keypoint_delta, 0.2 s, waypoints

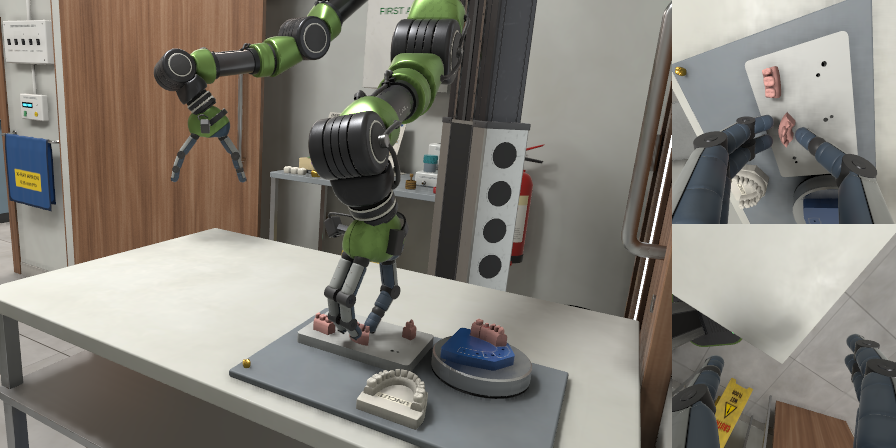R -277 185 1181, 0 100 0, -98 0 -22, 126, tips 0 -75 146, 12 74 147, -12 74 147. L 49 284 640, -10 99 -9, 74 13 66, 23, tips 0 21 146, 12 -19 147, -12 -19 146. Base. Camera 334, 1 23 97, 100 -6 0

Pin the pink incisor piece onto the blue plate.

R500501500500499500500499500 L501507500502500503496499497t500500500i500500500m500500500 B500500499
